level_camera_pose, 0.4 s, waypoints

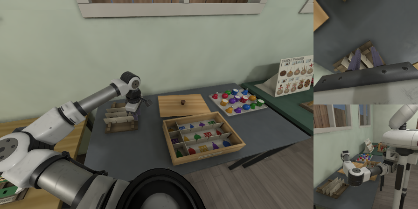R -110 458 380, 0 100 0, -24 0 -97, 30. Base. Camera 583, 0 70 72, 100 0 0
R472615345500600500476500403030 B500500500

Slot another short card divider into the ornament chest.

R448616354499600499513499401034
